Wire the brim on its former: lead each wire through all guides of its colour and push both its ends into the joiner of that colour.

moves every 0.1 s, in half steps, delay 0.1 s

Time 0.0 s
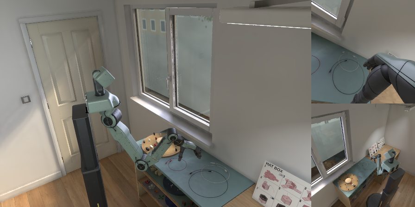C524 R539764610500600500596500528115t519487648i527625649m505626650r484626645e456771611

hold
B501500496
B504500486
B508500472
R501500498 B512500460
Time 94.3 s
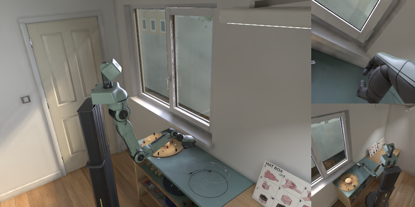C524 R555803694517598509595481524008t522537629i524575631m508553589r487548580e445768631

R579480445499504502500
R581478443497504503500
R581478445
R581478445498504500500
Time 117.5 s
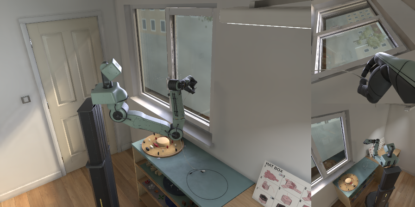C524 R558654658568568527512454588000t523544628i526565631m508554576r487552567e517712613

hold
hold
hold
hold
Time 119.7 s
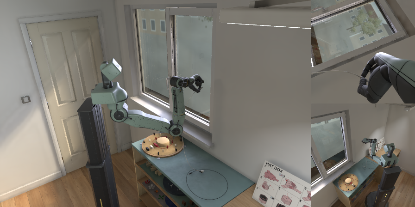C524 R571654661568572512537451579000t523544628i526565631m508554576r487552568e518711625

R536504514501532506500
R534506512501534506500
R528508512501534506500
R521508511501534504500
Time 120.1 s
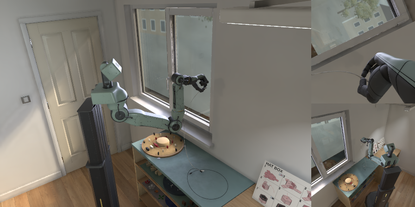C524 R579656663565576498558452566000t523544628i526565631m508554576r487552568e516710637

R516508508499536504500
R512508507499536504500
R506508509497534503500
R500508508497534503500
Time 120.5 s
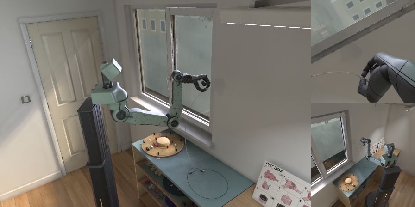C524 R582658664559579482575455548000t523544628i526565631m508554576r487552568e513709649

R493506506497536503500
R487504505494536501500
R481502507492534502500
R473500507492534500500
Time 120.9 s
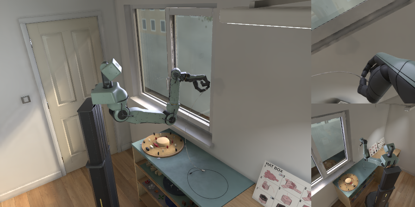C524 R580660665550579465586458528000t523544628i526565631m508554576r487552568e509708661

R468496506492534500500
R463494507491534498500
R458492506491534498500t504516491i502485490
R454492507491532498500
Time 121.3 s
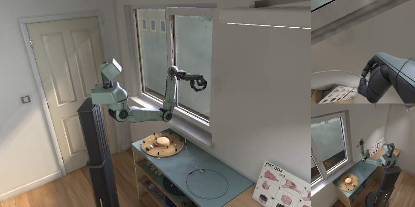C524 R572659665540577450591458508000t523544628i526565631m508554576r487552567e502707672

R451488508491530496500
R451486508489528497500
R449486509489526497500
R449486509491524496500
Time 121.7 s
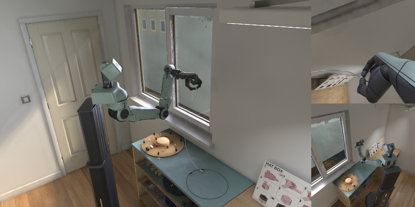C524 R561656667529572437589456491000t524544628i526565631m508554576r487552567e495706681

R451486508491524496500
R451484510491522496500
R451484510492520494500
R451484510492520494500
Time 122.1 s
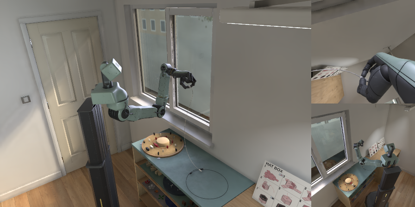C524 R550653669521567429585452479000t524544628i526565631m508554576r487552567e489706688

R451482510491520496500
R451482510493518496500
R455484509493516496500
R460486506493514496500
